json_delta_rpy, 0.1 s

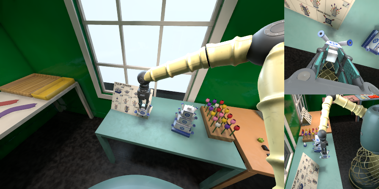R 653 158 276, 1 1 -100, 2 -100 -1, 28. Base. Camera 134 24 794, 76 21 -61, 27 -96 0

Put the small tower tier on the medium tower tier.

{"arm": {"position": {"x": 5.8, "y": -22.0, "z": 16.6}, "rotation": {"roll": -0.1, "pitch": 0.1, "yaw": -0.8}, "grip": 0.14}}
